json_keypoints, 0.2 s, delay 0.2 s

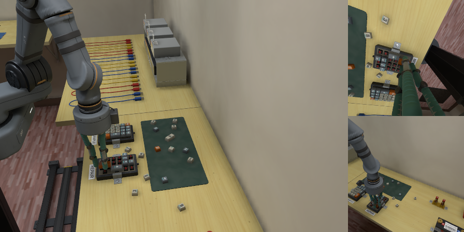R 383 -84 55, 1 0 -100, -49 -87 -1, 22. Base. Camera 486 -831 687, 14 83 -54, 98 -18 -1
{"arm": {"points": [381.6, -84.6, 175.2, 393.2, -65.9, 55.4, 372.8, -102.5, 55.0]}, "base": [0.0, 0.0, 0.000]}

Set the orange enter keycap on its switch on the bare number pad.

{"arm": {"points": [379.3, -87.7, 173.3, 389.4, -71.4, 53.3, 370.4, -104.6, 53.3]}}
